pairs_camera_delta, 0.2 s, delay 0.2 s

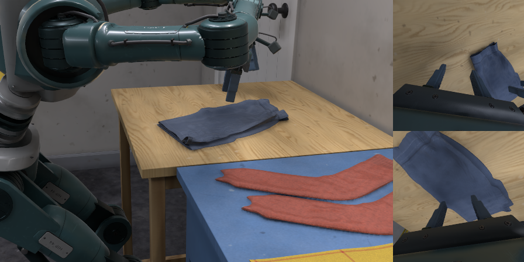R 80 -97 1233, -18 89 41, 8 43 -90, 58. L 163 -186 1436, 21 98 7, -26 12 -96, 58. Base. Camera 1212, 2 -94 -34

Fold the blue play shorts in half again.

R: position x=+26 y=-1 z=+10 rotation rx=+1.0 ry=+13.2 rz=+10.3 | L: position x=+2 y=+10 z=-15 rotation rx=-1.0 ry=+9.5 rz=-0.4 | base forward=+0 left=+0 turn_left=+0.0
